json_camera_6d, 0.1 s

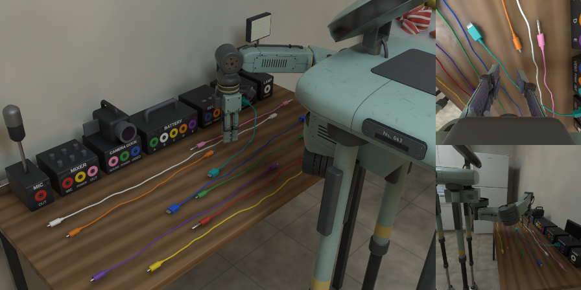R 30 -38 1536, 0 83 56, -36 -52 78, 34. Base. Camera 905, 0 -83 -55
{"arm": {"position": [0.030, -0.038, 1.536], "rotation": [-0.934, 0.198, -0.298, -0.358, -0.520, 0.776], "gripper": 0.034}, "base": [0.000, 0.000, 0.000]}

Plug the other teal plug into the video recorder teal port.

{"arm": {"position": [0.016, -0.012, 1.512], "rotation": [-0.862, 0.278, -0.424, -0.507, -0.474, 0.720], "gripper": 0.034}, "base": [0.000, 0.000, 0.000]}
